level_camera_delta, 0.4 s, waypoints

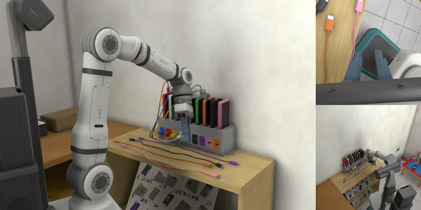R 92 405 1131, 6 93 -37, -29 -34 -89, 22. Camera 532, -1 24 97, 100 4 0

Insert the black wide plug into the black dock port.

R569532499515548481500
